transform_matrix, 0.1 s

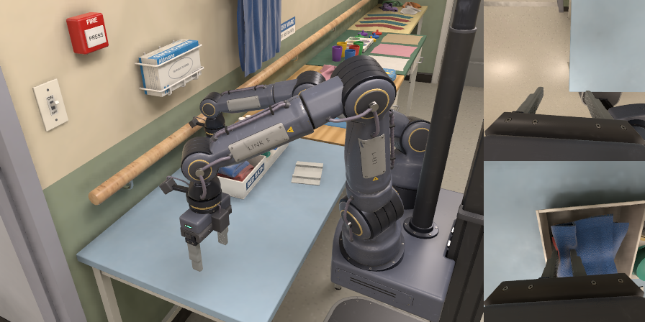R 638 4 88, -1 0 -100, 11 -99 0, 22. L 312 481 220, 0 0 -100, 0 -100 0, 81. Base. Camera -128 1002 830, 48 -72 -50, -84 -53 -4
right matrix: 0.994 0.106 -0.007 0.638 0.106 -0.994 -0.004 0.004 -0.007 0.003 -1.000 0.088; gripper: 0.022
left matrix: 1.000 0.000 -0.002 0.312 0.000 -1.000 -0.002 0.481 -0.002 0.002 -1.000 0.220; gripper: 0.081
base: 0.000 0.000 0.000

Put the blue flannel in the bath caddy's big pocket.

right matrix: 0.994 0.106 -0.006 0.637 0.106 -0.994 -0.003 0.003 -0.006 0.002 -1.000 0.110
left matrix: 1.000 0.000 0.000 0.312 0.000 -1.000 -0.002 0.481 0.000 0.002 -1.000 0.220
